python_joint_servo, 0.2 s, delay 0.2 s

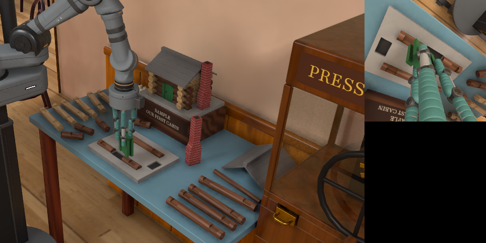R joints -70 37 42 122 -4 18 40, 381 318 119, 0 0 -100, -23 -97 0, 33. Torso joints 864. Base. Camera 1440 -577 997, -58 65 -50, 72 69 7
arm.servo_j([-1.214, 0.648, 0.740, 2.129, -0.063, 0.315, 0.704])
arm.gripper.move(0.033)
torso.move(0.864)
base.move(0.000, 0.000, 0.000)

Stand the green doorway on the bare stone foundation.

arm.servo_j([-1.271, 0.626, 0.770, 2.241, 0.050, 0.164, 0.522])
arm.gripper.move(0.024)
